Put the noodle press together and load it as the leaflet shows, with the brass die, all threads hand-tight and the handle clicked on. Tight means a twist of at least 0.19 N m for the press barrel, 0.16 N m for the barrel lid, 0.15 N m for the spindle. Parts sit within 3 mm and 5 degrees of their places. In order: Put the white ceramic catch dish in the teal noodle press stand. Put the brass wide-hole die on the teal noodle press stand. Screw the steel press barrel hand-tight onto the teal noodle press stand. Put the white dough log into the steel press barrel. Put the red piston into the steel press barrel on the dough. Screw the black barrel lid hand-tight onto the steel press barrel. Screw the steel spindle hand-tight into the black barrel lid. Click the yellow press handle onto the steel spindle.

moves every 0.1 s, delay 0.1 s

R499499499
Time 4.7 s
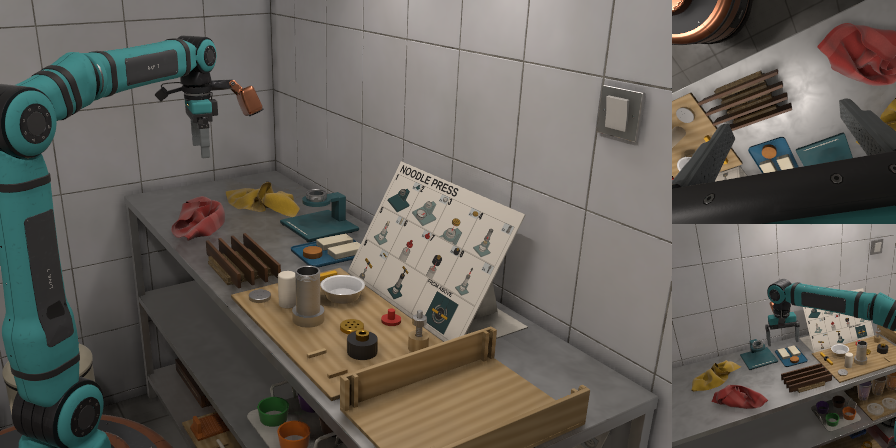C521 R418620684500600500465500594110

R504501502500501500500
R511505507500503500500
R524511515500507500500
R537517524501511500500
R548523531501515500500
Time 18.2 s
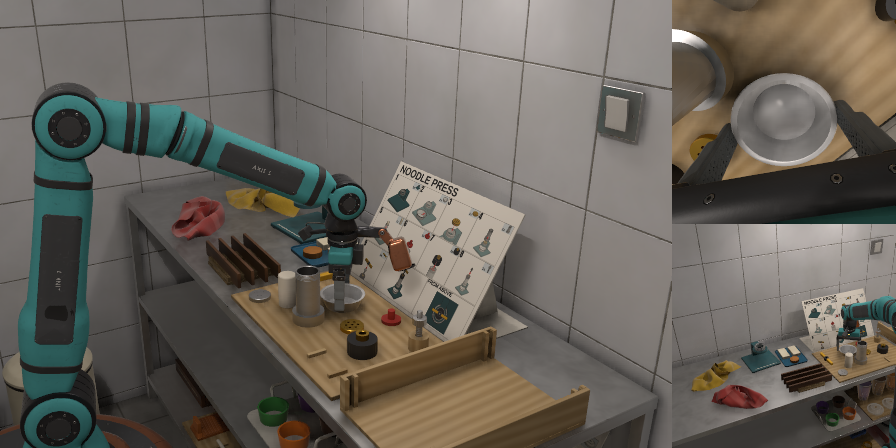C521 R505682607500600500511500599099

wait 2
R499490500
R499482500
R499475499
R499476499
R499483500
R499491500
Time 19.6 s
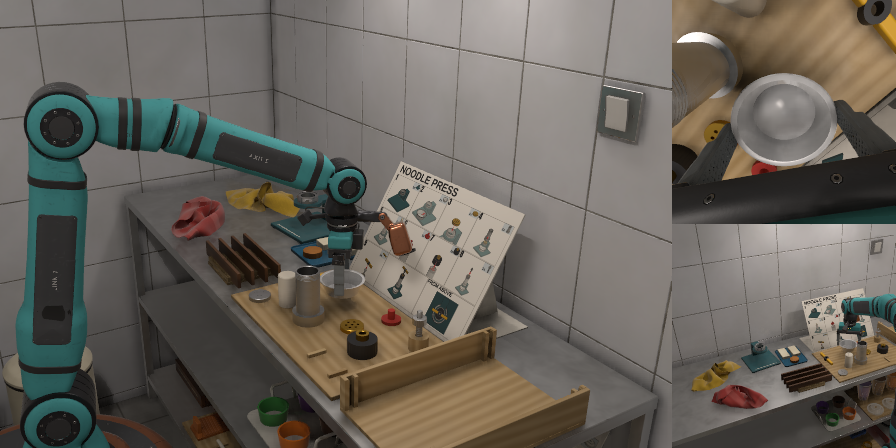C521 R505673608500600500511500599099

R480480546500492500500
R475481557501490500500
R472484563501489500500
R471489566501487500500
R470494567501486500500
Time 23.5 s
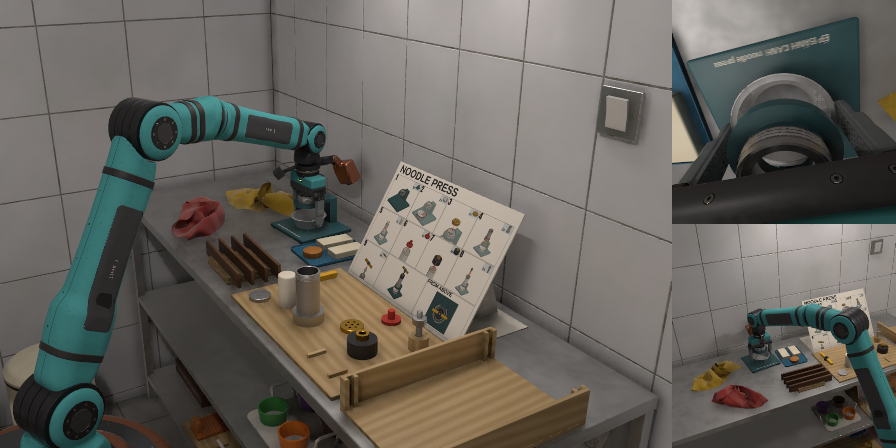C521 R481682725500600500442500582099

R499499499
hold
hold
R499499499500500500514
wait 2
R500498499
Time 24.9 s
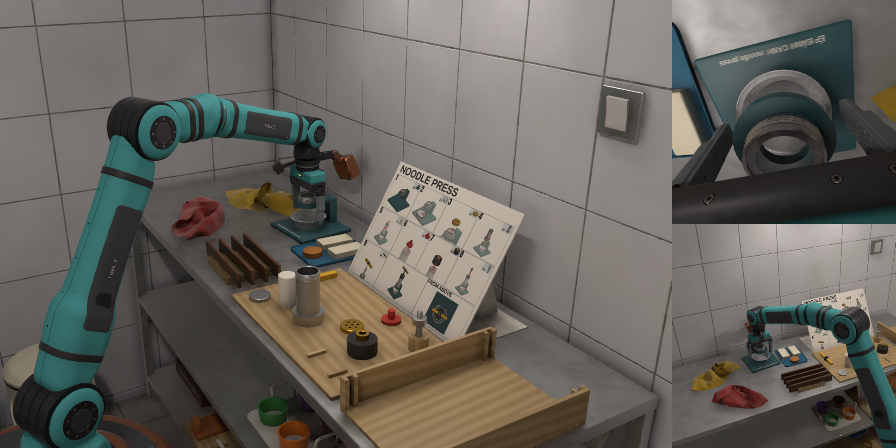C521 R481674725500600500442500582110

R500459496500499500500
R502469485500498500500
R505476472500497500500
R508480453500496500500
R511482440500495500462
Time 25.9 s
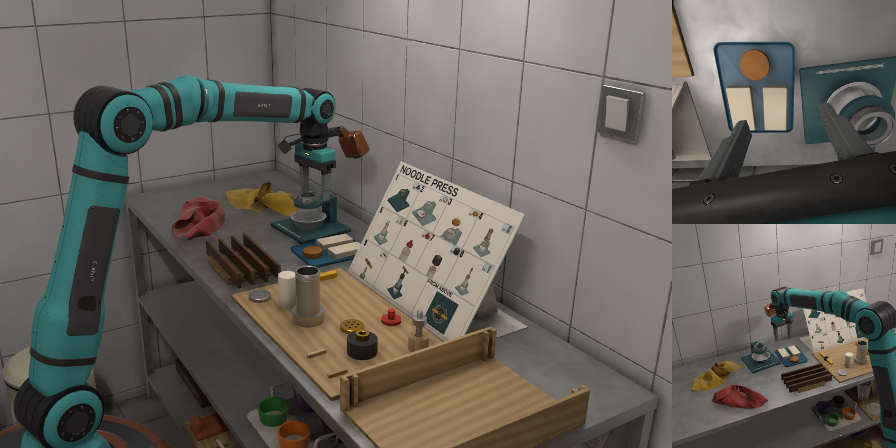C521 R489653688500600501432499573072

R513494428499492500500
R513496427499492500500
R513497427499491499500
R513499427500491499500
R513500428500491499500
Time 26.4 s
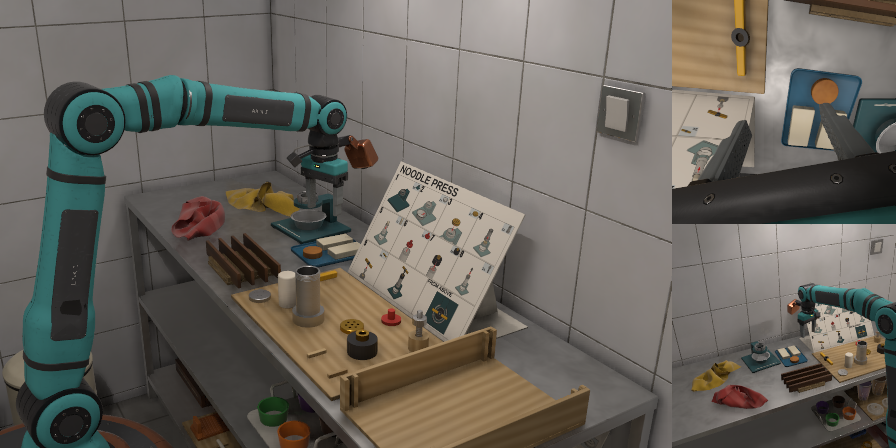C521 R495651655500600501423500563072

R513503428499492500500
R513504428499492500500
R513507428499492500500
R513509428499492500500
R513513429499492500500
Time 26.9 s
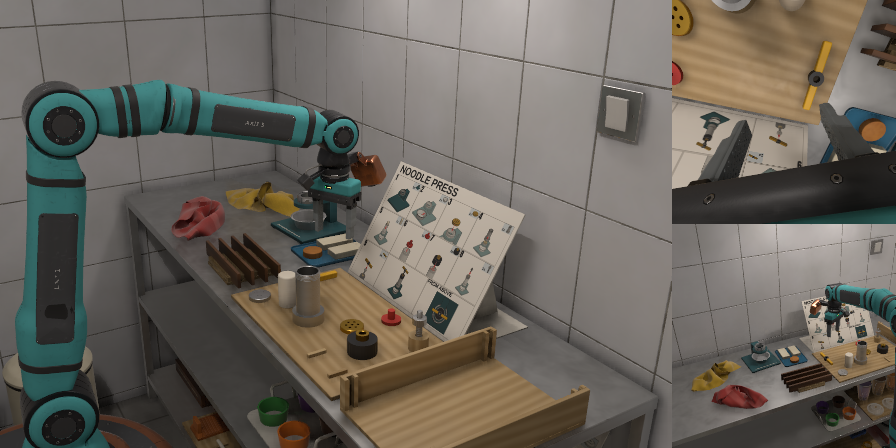C521 R502654622500600501415499552072

R513517430499492500500
R513522432499492499500
R512528436499493499500
R510537445499494500500
R508542457499495500500
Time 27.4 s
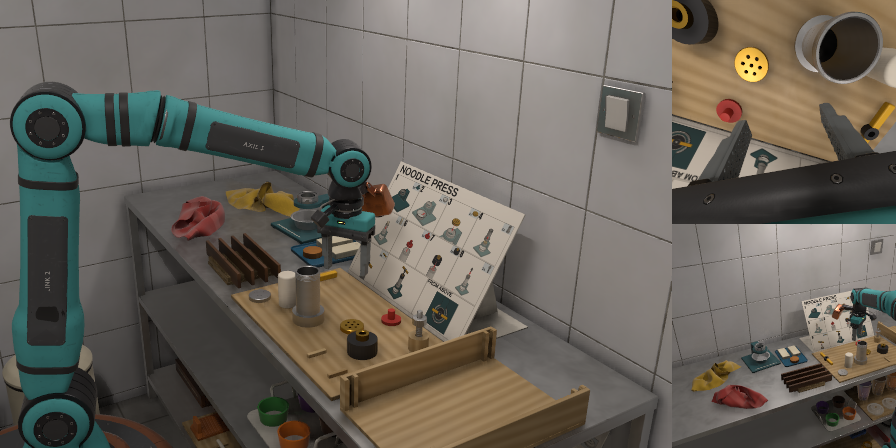C521 R507662594500600501409500542072

R505539473499496500500
R502530487499497499500
R500517496
hold
hold
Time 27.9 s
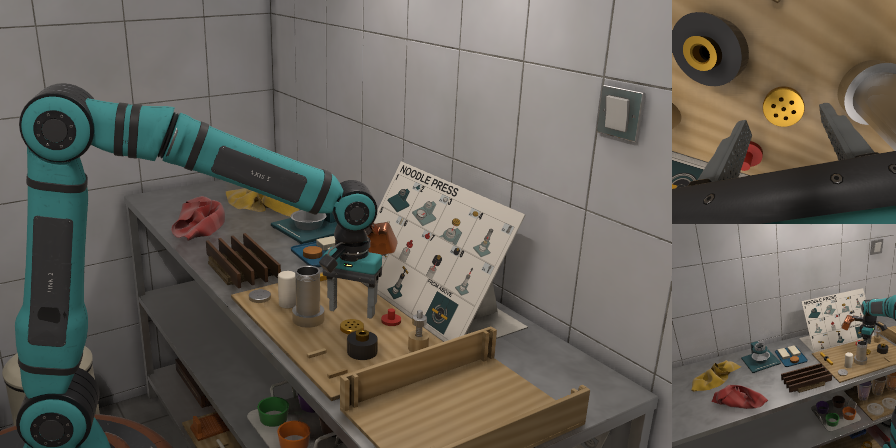C521 R510678581500600500407500537072

R500498500500500500500
hold
R500500500
R500507500
R500515500
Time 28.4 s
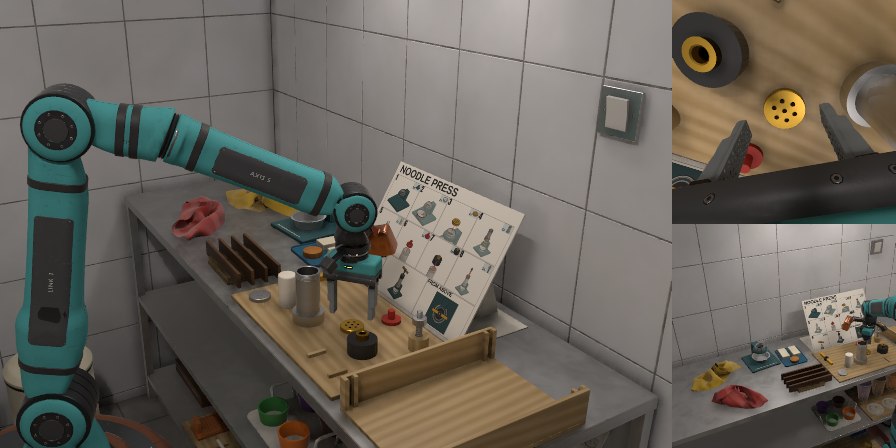C521 R510679581500600500407500537072

R500519500
R499518500
R499511500
hold
hold
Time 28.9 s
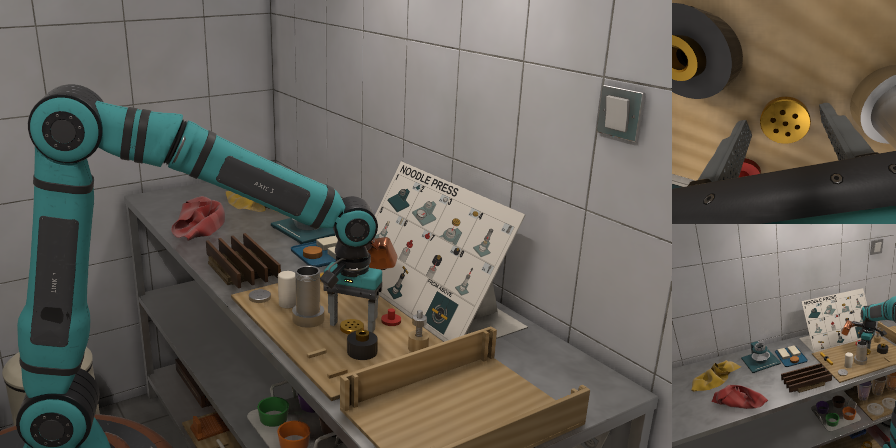C521 R510686581500600500407500537072

R499499500500500500460
R499499500500500500460
R499499500500500500460
R499499500500500500490
R499499500500500500490
R499499500500500500490
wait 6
R499499501
hold
R499500501
hold
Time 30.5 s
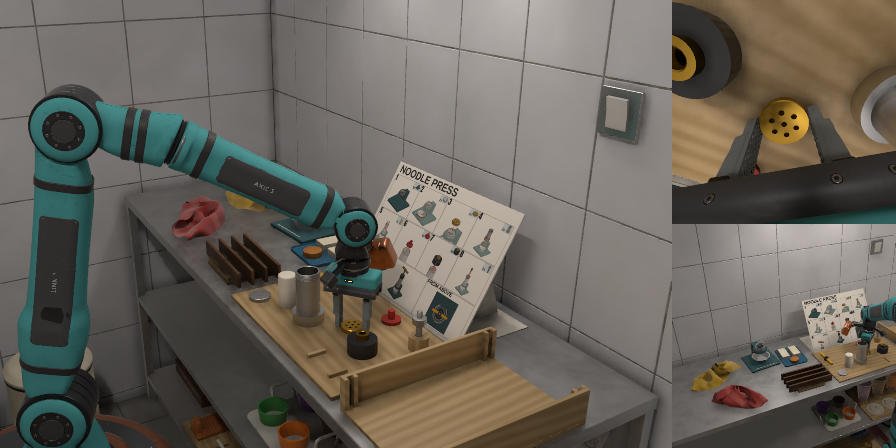C521 R510686582500600500407500537048

hold
R499491501
R499483501
R499475500
R499475500
R499483500
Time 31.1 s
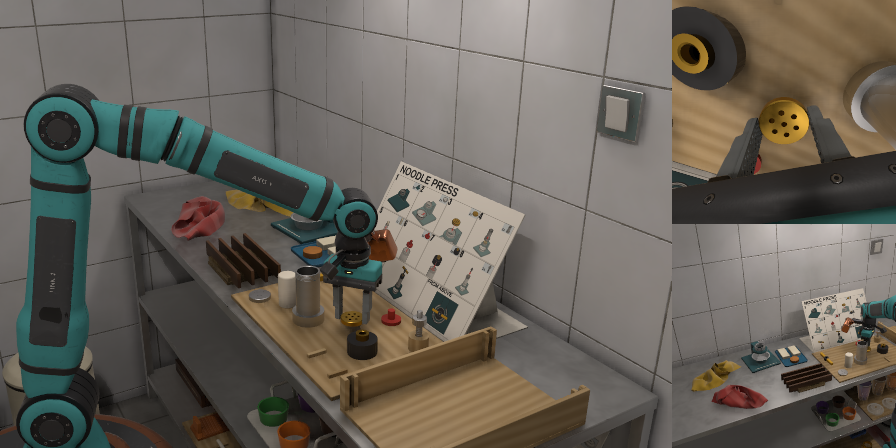C521 R510679582500600500407500537048

R499491500
hold
hold
R499489502
R498479506500499499500
R495466518500497499500
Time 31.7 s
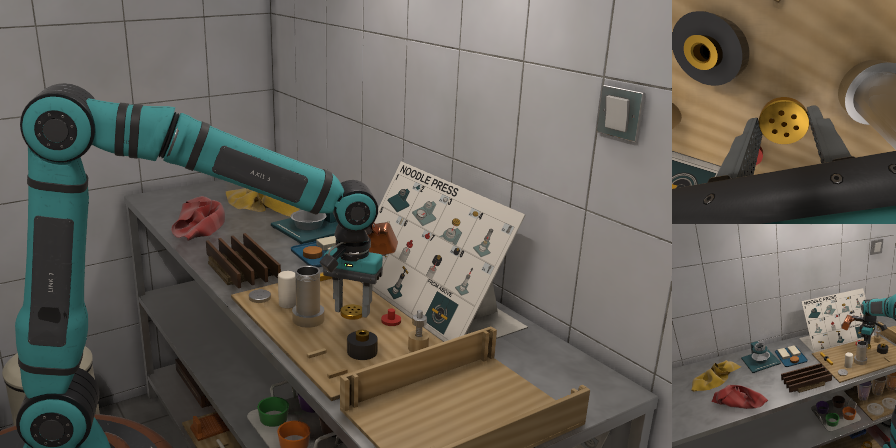C521 R510677582500600500407500537048

R492459532500496500500
R490459549500496500500
R488465559500496500500
R487472566501495500500
R486477569501494500500
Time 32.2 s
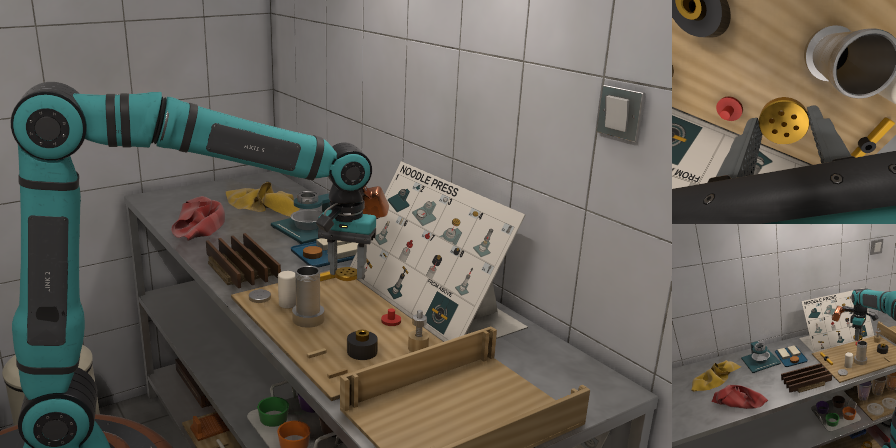C521 R506660601500600499405501531048

R486482571501494501500
R485485572501494500500
R485488572501494500500
R485490572501494500500
R486492572501494501500
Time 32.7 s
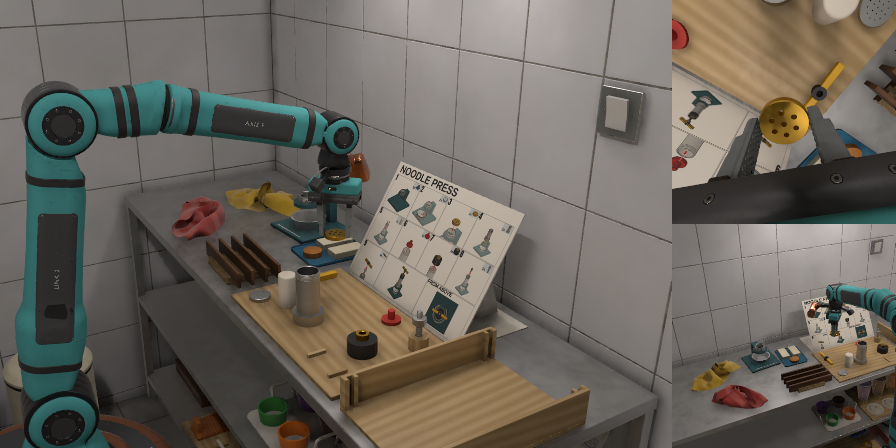C521 R500653630500600500403501522048

R486494572501494501500
R486495573500494500500
R485496573501494500500
R485498573501494500500
R485499572501494500500
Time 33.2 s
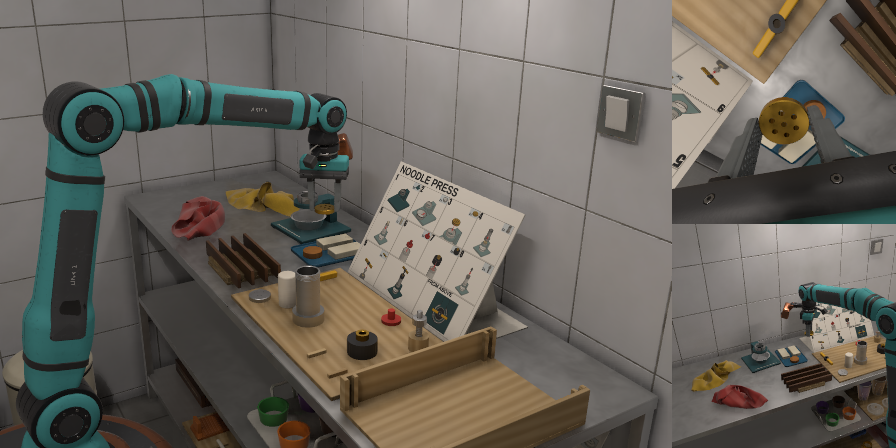C521 R494650664500600499401500513048

R486499572501494500500
R486500572501494500500
R486501572501494500500
R486503571500495500500
R486504569500496501500
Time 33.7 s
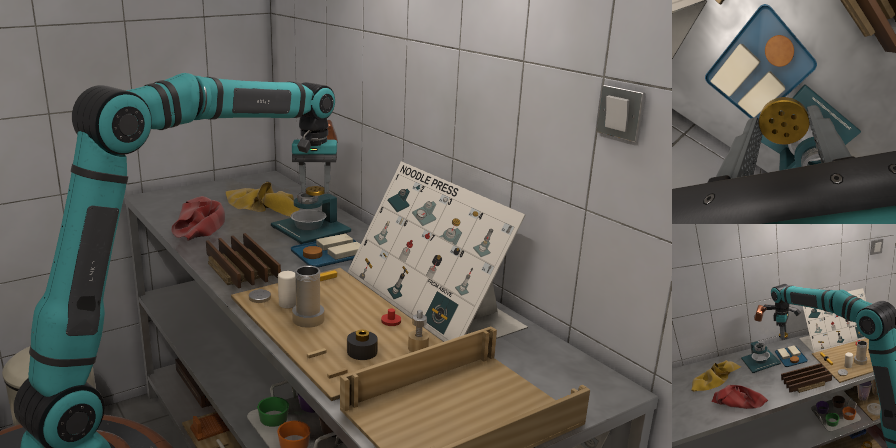C521 R487650697500600500400501503048

R487504563501496501500
R490503550501497500500
R493502534501498500500
R496500517
R498499506
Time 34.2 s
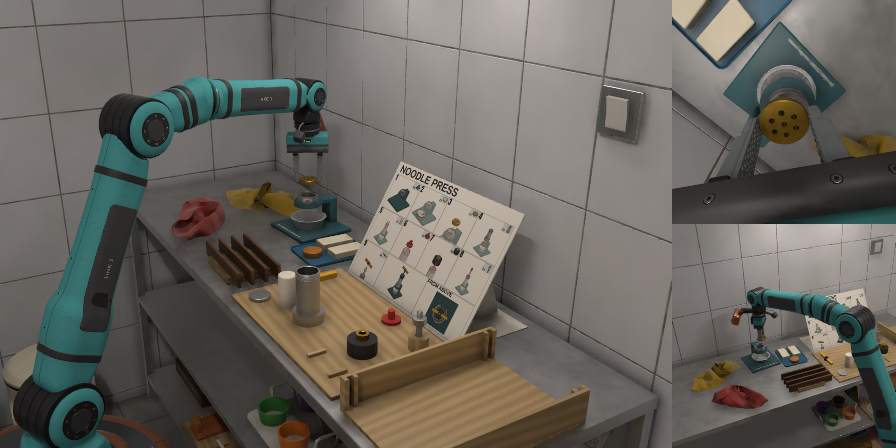C521 R481653724500600500400500498048

hold
hold
R500499499
hold
hold
R500498498
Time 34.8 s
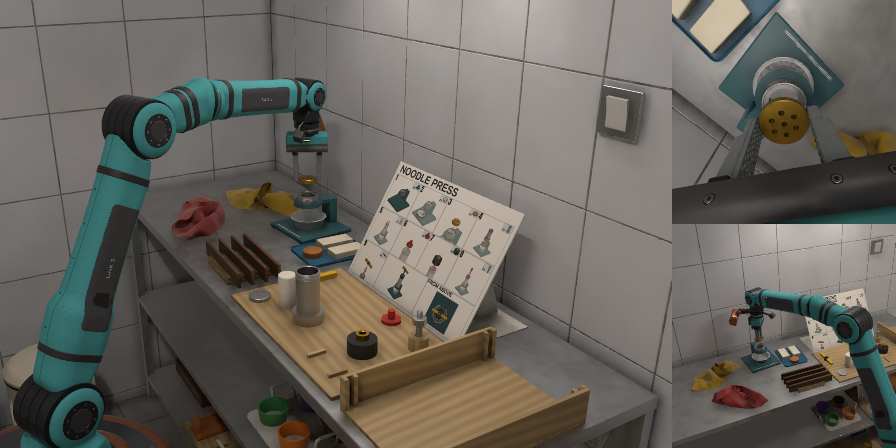C521 R481653725500600500400500498048

hold
R500497498
hold
hold
hold
R499507499
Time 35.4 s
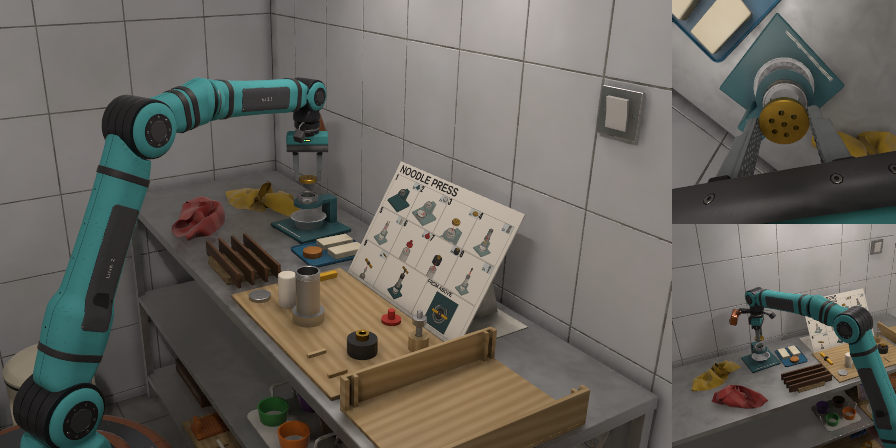C521 R482653725500600500400500498048

R499516499
R499522499
R499520499
R499516499
R499510499
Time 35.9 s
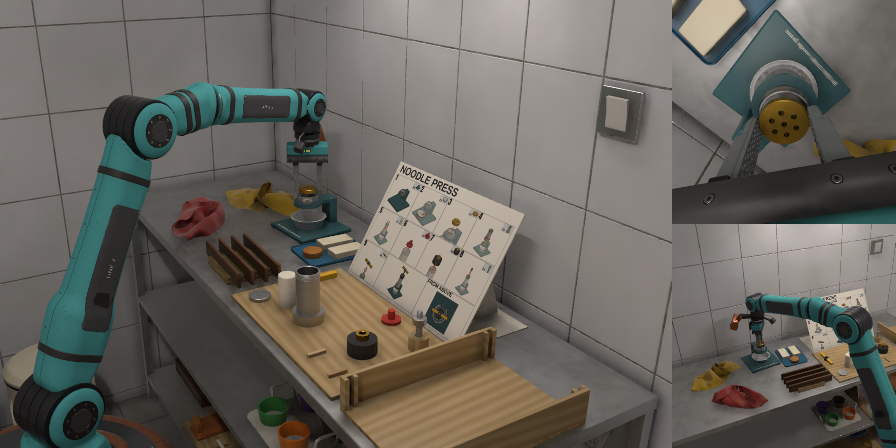C521 R481661725500600500400500498048

R499505499
hold
hold
R500499499500500500515
R500499499500500500513
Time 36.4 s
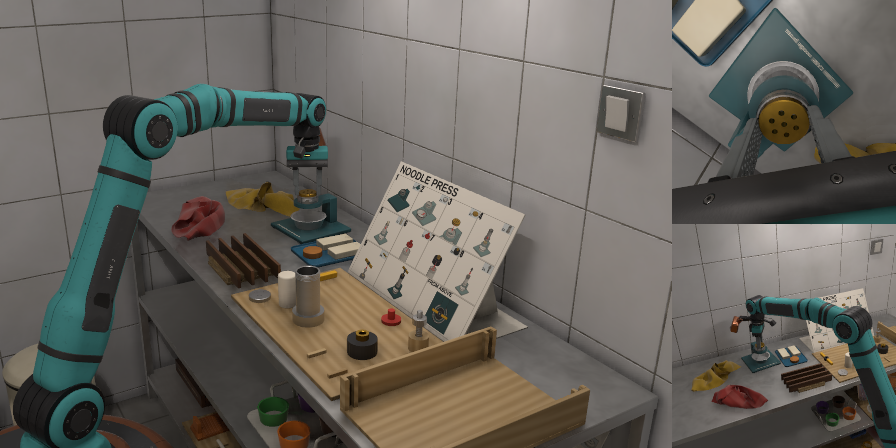C521 R481663725500600500400500498060

hold
hold
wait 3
R499491498500499500500
R499484495500498500500
R500479484500496499500
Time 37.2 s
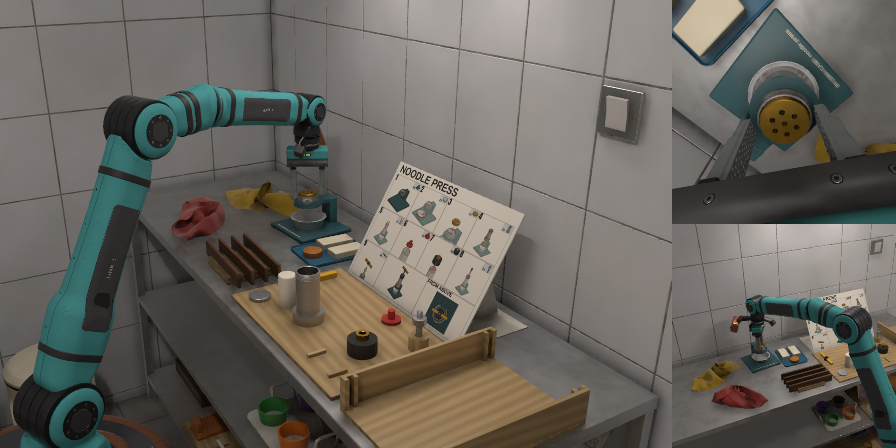C521 R481661725500600500400500496061

R501481469501495499514
R501484450501493500500
R502487436500491500500
R502491428500490500500
R502493425500489500500
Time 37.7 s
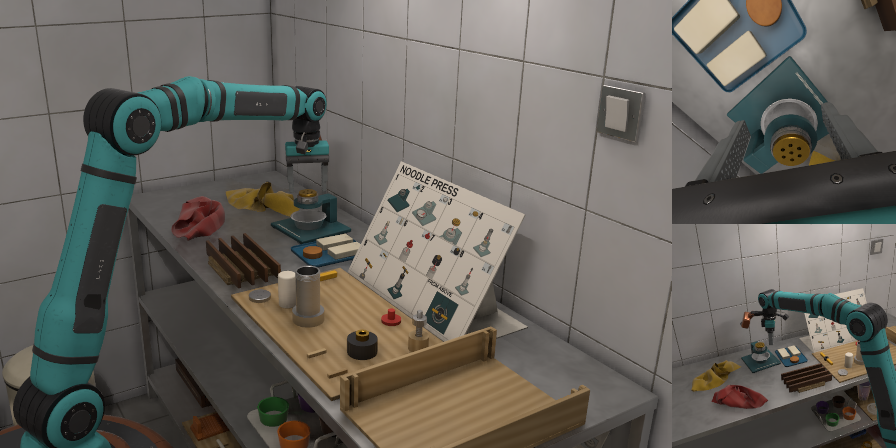C521 R482655703500600500401500484075

R502495425500488500500
R502496425499488500500
R502498425499488500500
R502498425499487500500
R502498425499487500500
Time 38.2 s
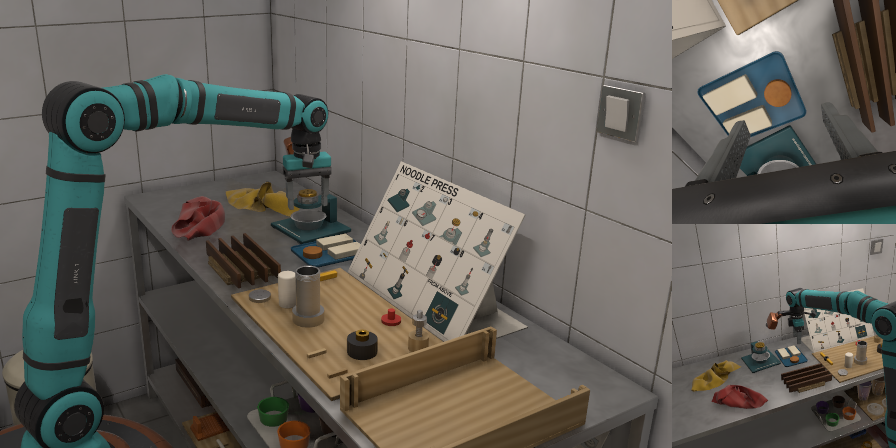C521 R484654668500600501406500465075

R502498425499487500500
R502498425499487500500
R502498425500487500500
R502499425500488500500
R502499424499488500500
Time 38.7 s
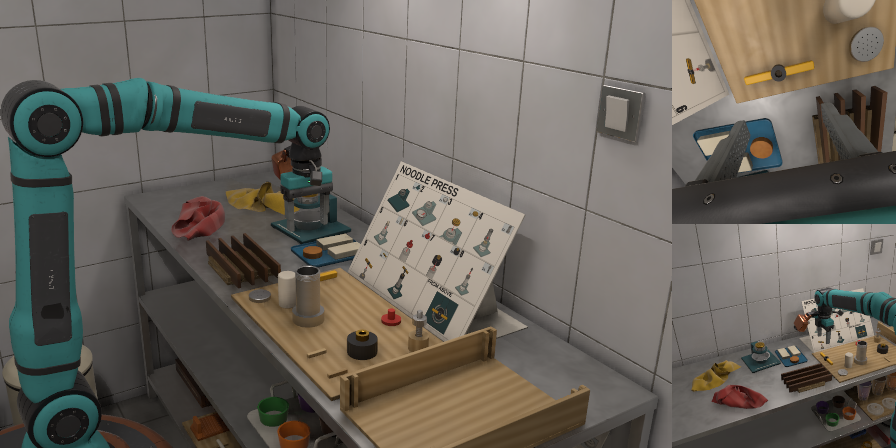C521 R485654634500600501416501446075

R502499424499489500500
R502498425499489500500
R503497428499490500500
R502497434498491499500
R502497448498494499500
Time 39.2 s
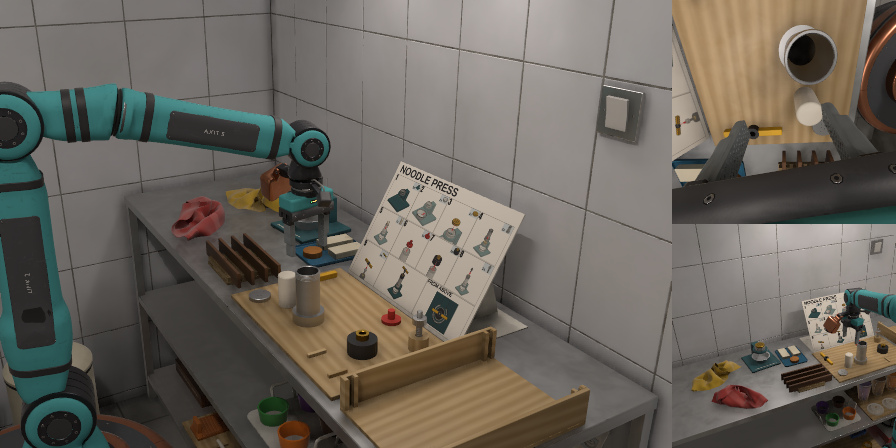C521 R486653601500600501426501433075

R501497463499496500500
R501498480
hold
hold
hold
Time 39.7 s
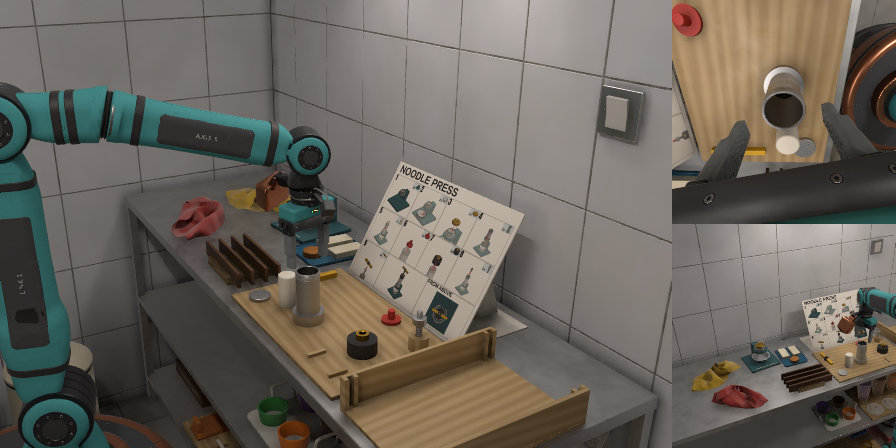C521 R487653591500600501429500430075

hold
hold
R499499501
hold
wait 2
R499506500
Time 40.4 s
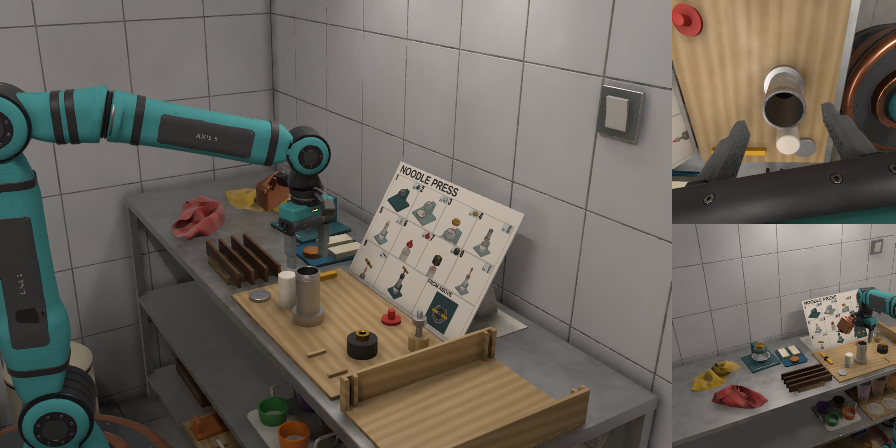C521 R487653591500600500429500430075

R499514500
R499524500
R499529500
R499527500
R499520500
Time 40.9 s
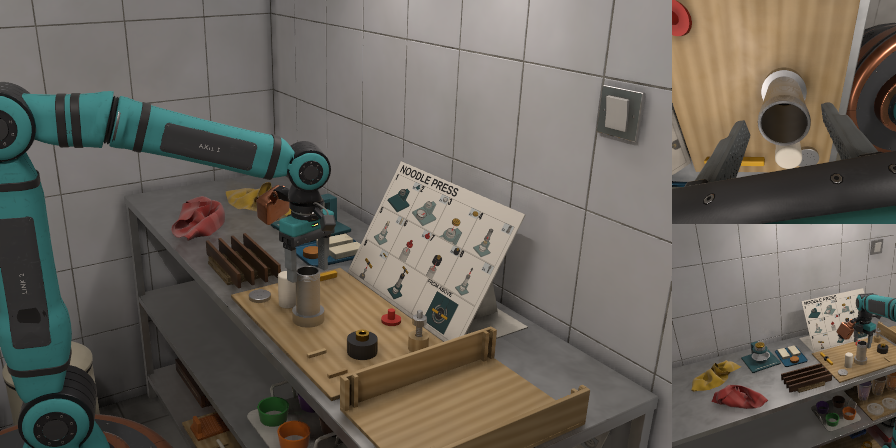C521 R487662592500600500429500430075

R498510500
hold
hold
hold
R499499500500500500460
R499499500500500500460
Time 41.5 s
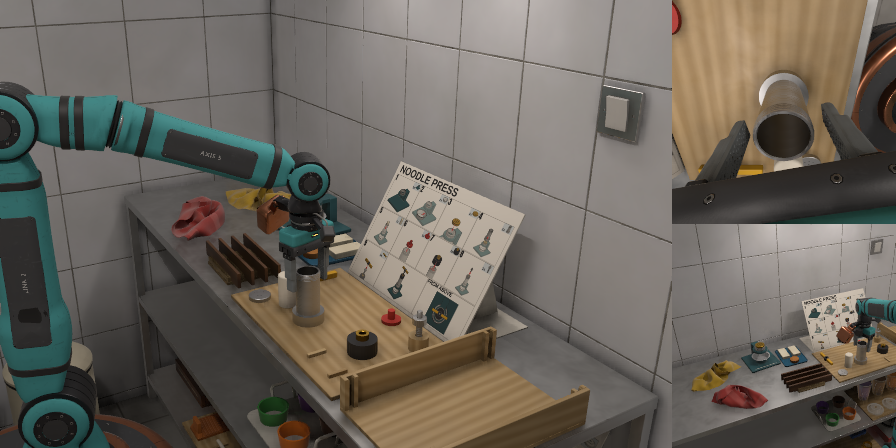C521 R487666592500600500429500430075

R499499500500500500460
R499499500500500500460
R499499500500500500490
R499499500500500500490
R499499500500500500490
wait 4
R500490500
R500482500
R499474500
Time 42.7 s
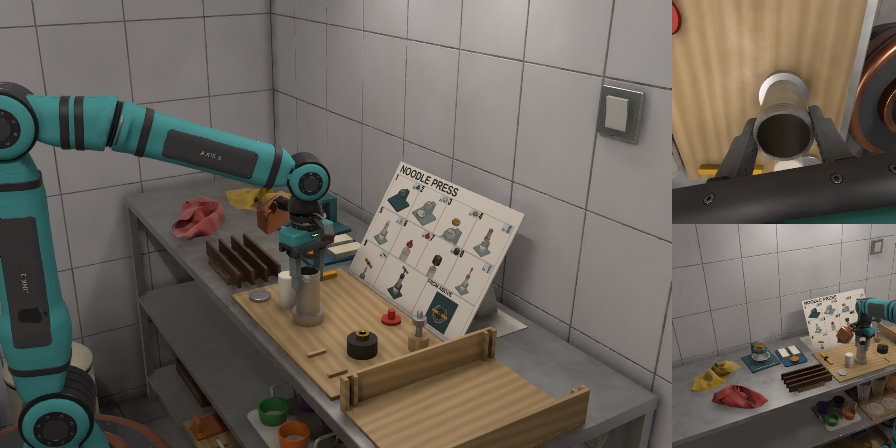C521 R487665592499600500429500430050

R499473500500500499500
R499480500
hold
hold
hold
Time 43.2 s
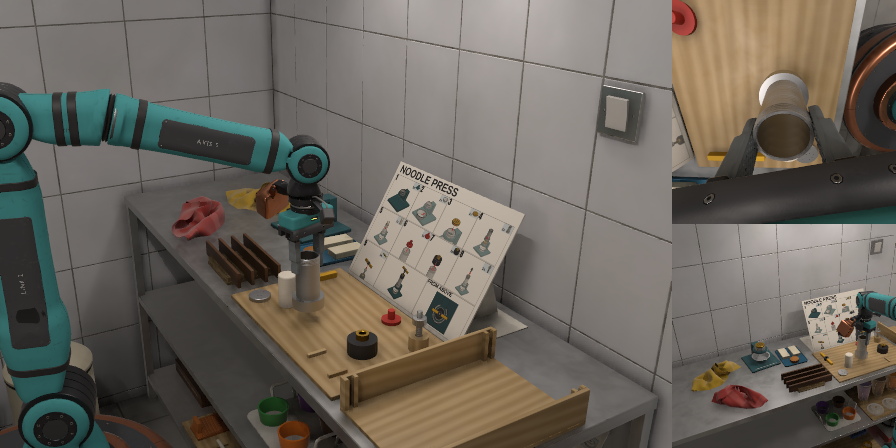C521 R487657592500600500429500430050

hold
R499487500500498500500
R499476503500495500500
R499459513500490500500
R498450526500486500500
R498448543500483500500
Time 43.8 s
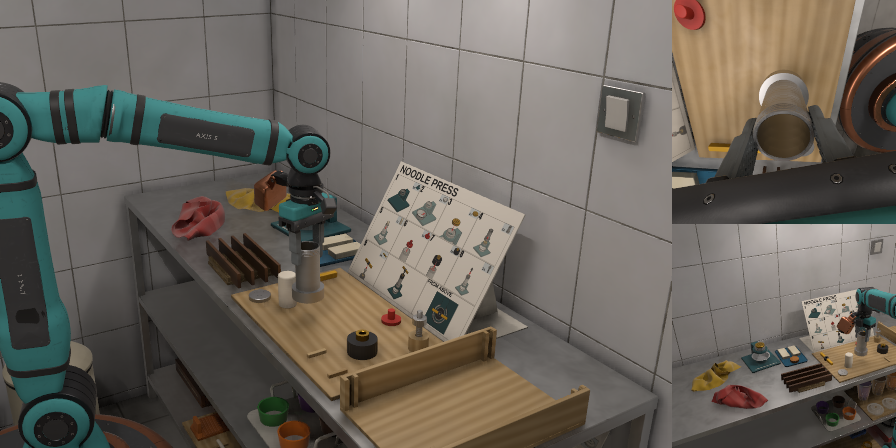C521 R487648594500600500435500424050

R497453556500480499500
R497463566500478499500
R497471571500477500500
R497479573500476500500
R497484575500475500500
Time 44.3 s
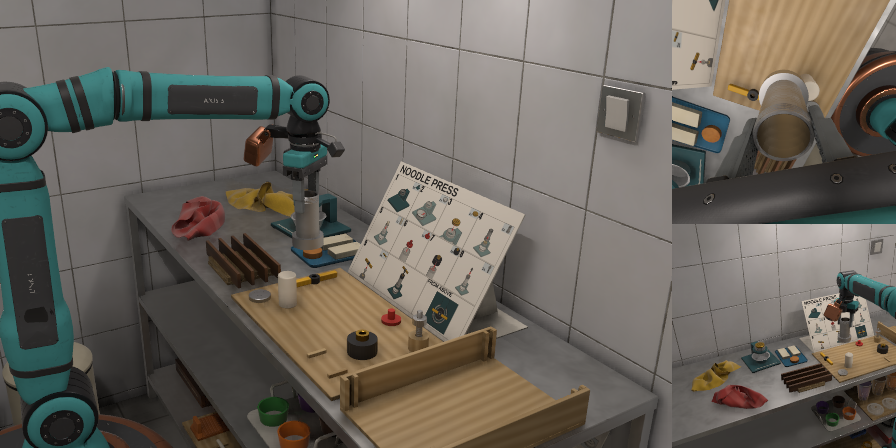C521 R486631618500600500459500409050

R496489576501475500500
R496492576501474500500
R496495576501474500500
R496497577500474500500
R497500577500474500500
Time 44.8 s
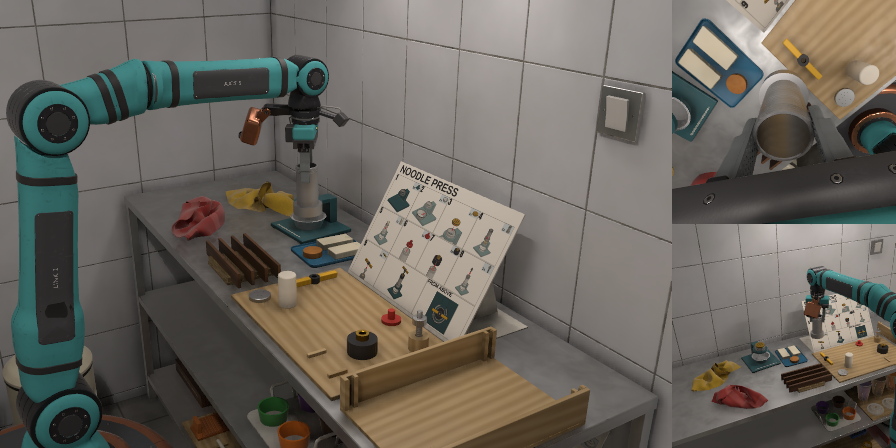C521 R484627657500600500503500400050

R497502577500475500500
R497504576501475500500
R496505575501476500500
R497507575501477500500
R497508574500478500500
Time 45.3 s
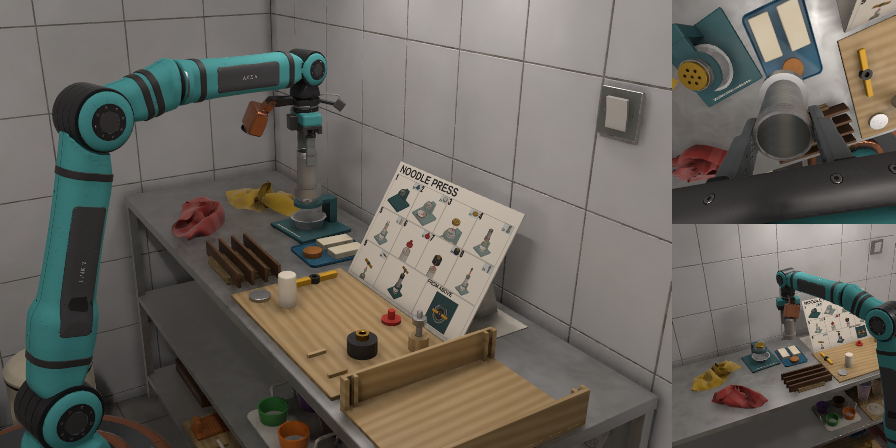C521 R482629692500600500542500409050

R497510572500480500500
R497510567501482500500
R497508552501487500500
R498505536501491500500
R499502518
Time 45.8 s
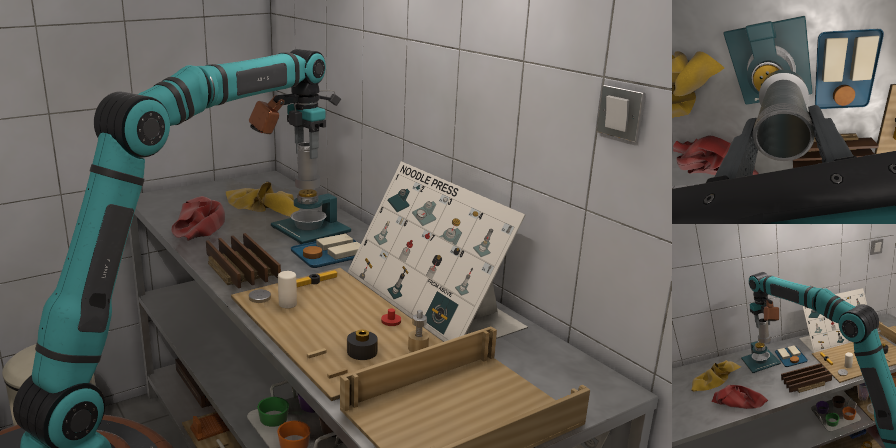C521 R481634720500600500564500423050

hold
hold
R499497499
hold
R499498499
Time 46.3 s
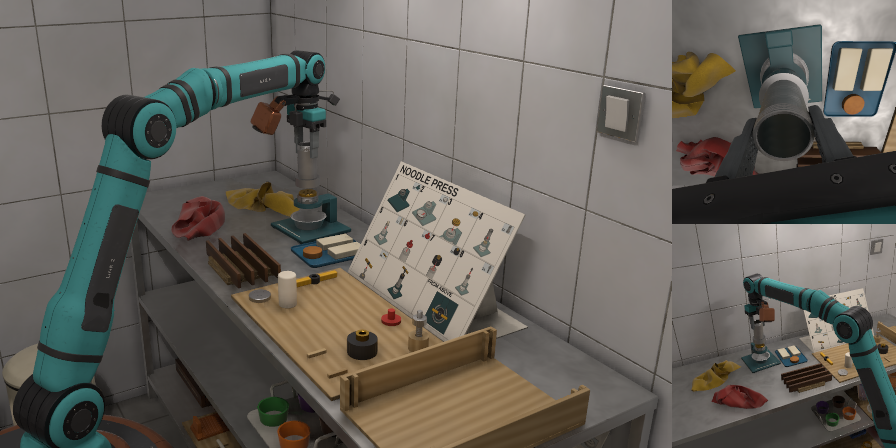C521 R481635725500600500567500426050

R499505499
R499512498
R499514498
R500511498
R500508499
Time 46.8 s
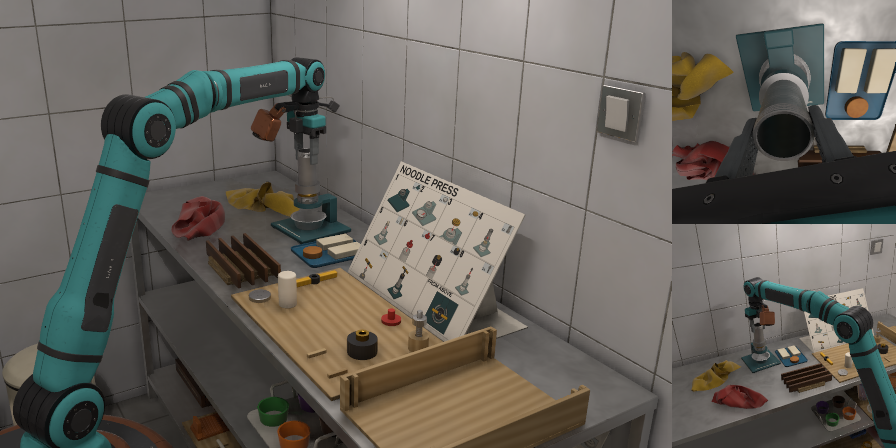C521 R481641725500600500567500426050

R499507499
R499504499
hold
hold
R499499499500522500500
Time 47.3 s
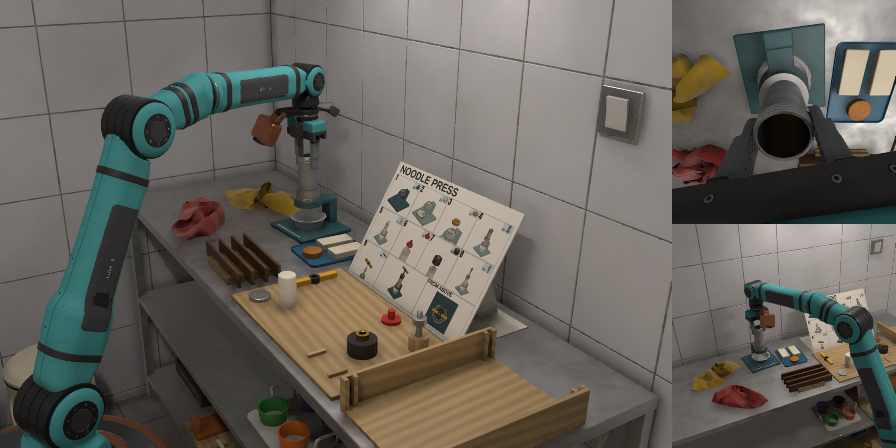C521 R481643725500600500567500426050

R499499500500545500500
R499499500500561500500
R499499500500563500500
R499499500500563500500
R499499500500563500500
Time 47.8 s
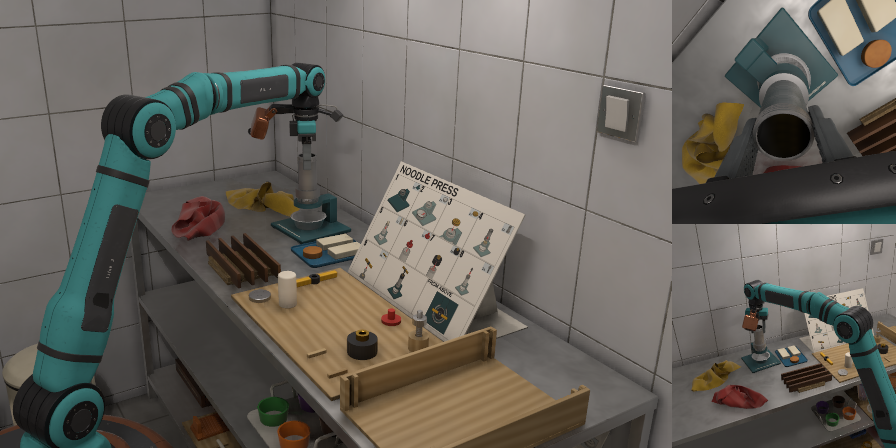C521 R481643725500600500487500401050

R500499500500564500500
R500499500500564500500
R500499500500563500500
R500499500500563500500
R500499500500563500500
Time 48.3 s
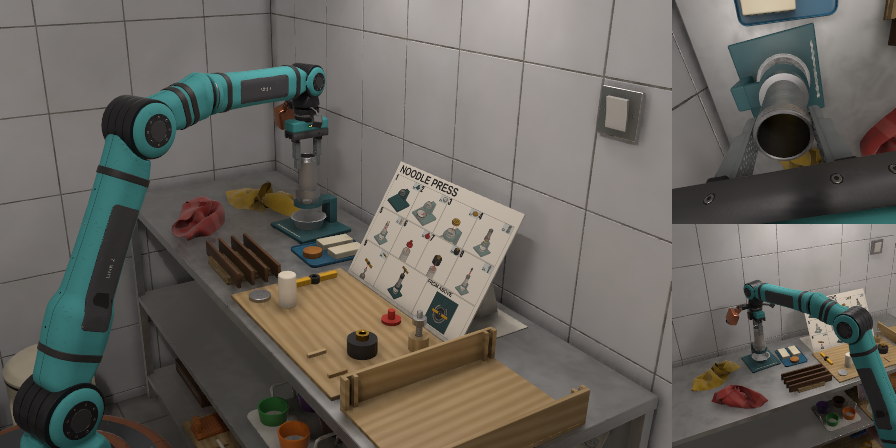C521 R481643725500600500408500460050

R500499499500564500500
R500499499500563500500
R500499499500563500500
R499499499500563500500
R499499499500564500500
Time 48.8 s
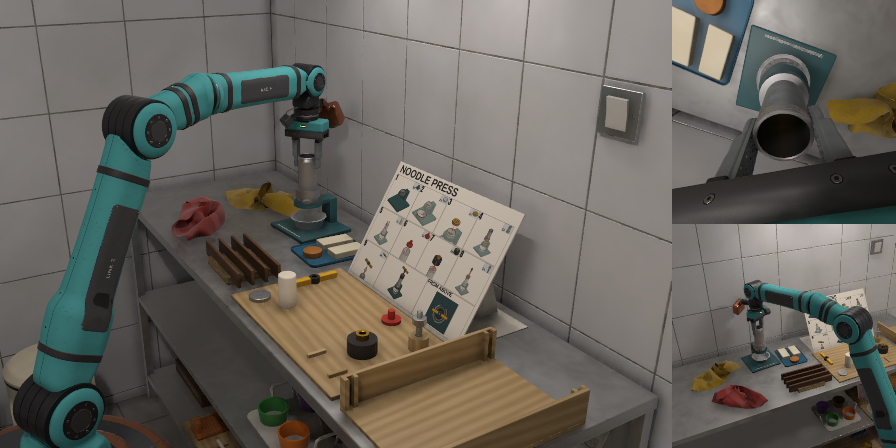C521 R481643725500600500418500558050

R499499499500564500500
R499499499500563500500
R499499499500563500500
R499499499500563500500
R499499499500564500500
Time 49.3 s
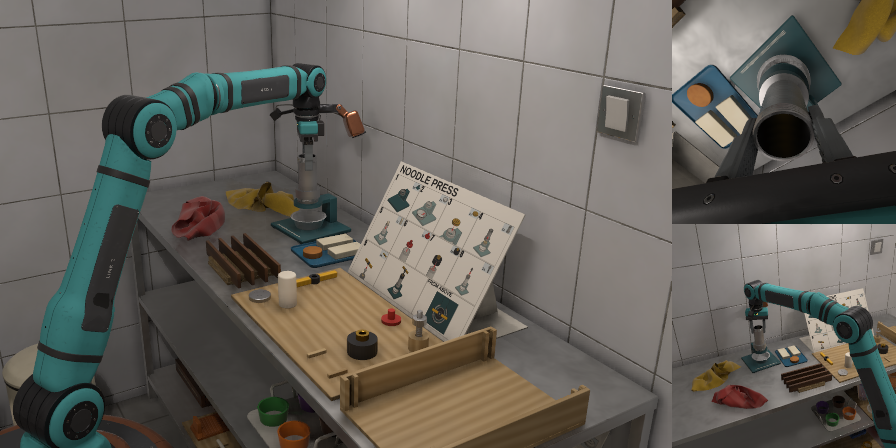C521 R481643725500600500507500600050

R499499499500564500500
R499499499500561500500
R499499499500542500500
R499499500500521500500
hold
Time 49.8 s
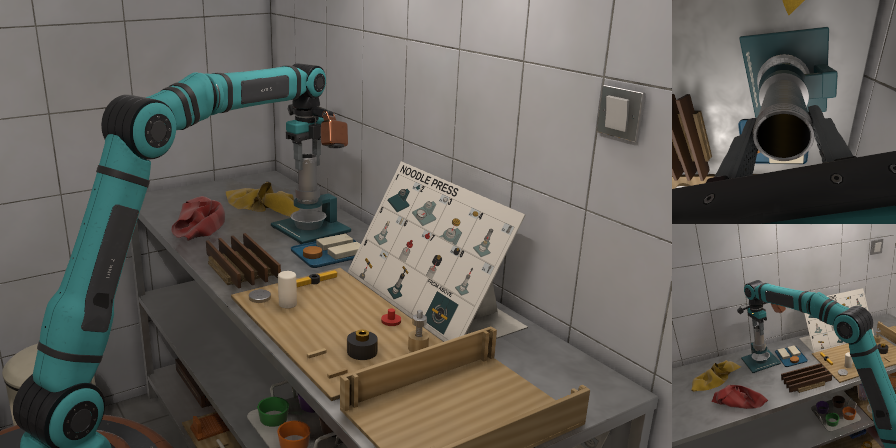C521 R481643725500600500575500566050

hold
hold
R499500500500499500526
hold
R500500499
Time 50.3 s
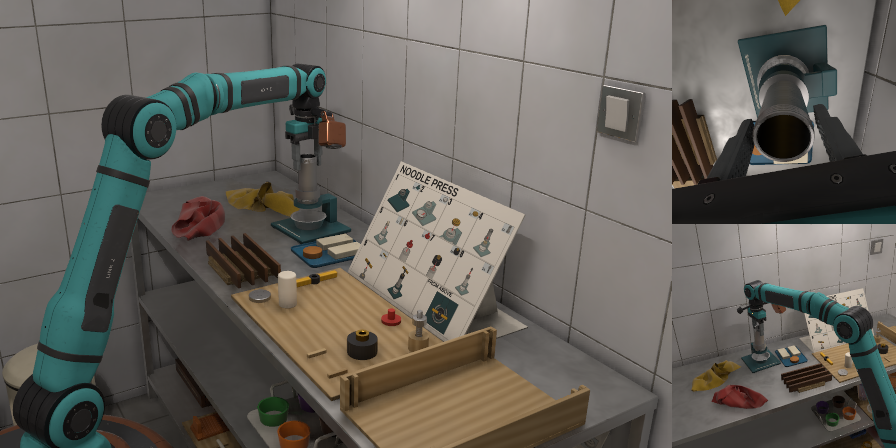C521 R481644726500600500576500565076

hold
R500498498500490500500
R499498499500469500500
R498498499500449500500
R498498499500439500500
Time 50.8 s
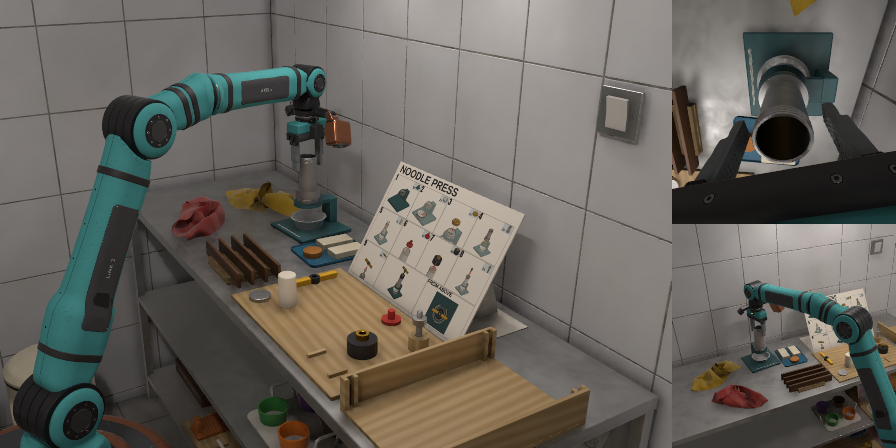C521 R481644725500600500551501586076

R499498499501437500500
R500499499501437500500
R500499499501438500500
R499499498500438499500
R499498498500438499500
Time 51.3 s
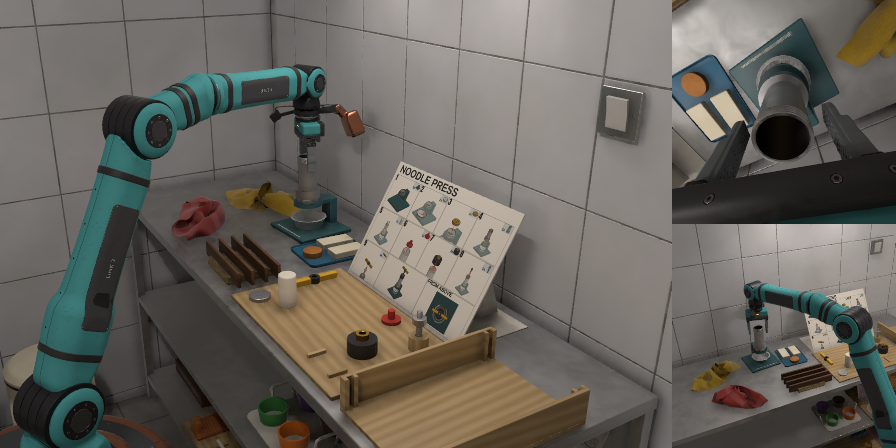C521 R481644726500600500463500593076

R499498498501437500500
R500498499501437501500
R500498499500437500500
R499498499500438500500
R499498499500438500500
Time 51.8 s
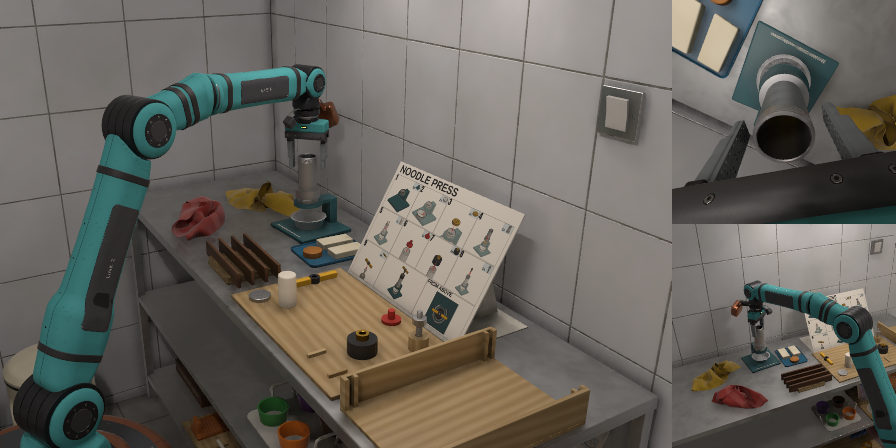C521 R481644725501600500400501508076

R500498499500438501500
R500499499500437500500
R499499499500437500500
R499498498500438500500
R499498499500438501500
